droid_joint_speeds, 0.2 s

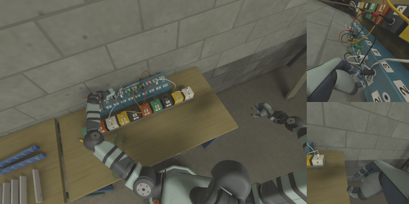R joints 164 26 -25 110 -30 -18 0, 504 -306 1069, 7 57 -82, 99 -13 0, 16, tips 12 19 104, 13 59 105, 5 36 62, -8 34 56. L joints 126 64 30 58 23 -36 -122, 565 566 953, 28 28 -92, -74 67 -2, 0, tips 13 -28 104, 14 -45 102, 5 -36 62, -8 -34 55. Torso joints 702. Base. Camera 68 128 1915, 45 13 -89, 15 -99 -6

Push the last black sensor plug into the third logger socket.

[0.03, 0.02, -0.04, 0.02, -0.01, -0.01, -0.03, 0.81, 0.000, 0.000, 0.000, 0.000, 0.000, 0.000, 0.000, 0.000, 0.000, 0.000, 0.000, 0.000, 0.07, 0.03, -0.02, 0.09, 0.03, 0.06, -0.02, 0.96, -0.001, 0.015, 0.001, -0.003, -0.008, 0.002, -0.001, 0.000, 0.005, 0.000, 0.000, 0.000, 0.000, 0.000, 0.000, 0.00]
